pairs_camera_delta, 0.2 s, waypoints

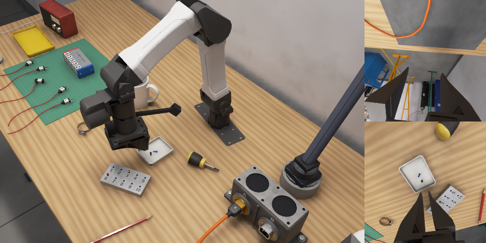R -102 64 993, 0 70 71, 42 64 -64, 15. L 104 370 538, -43 78 45, 49 62 -61, 75. Camera 815, 0 -70 -71

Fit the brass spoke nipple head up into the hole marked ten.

R: position x=-21 y=+17 z=-24 rotation rx=-0.1 ry=-0.7 rz=-0.1
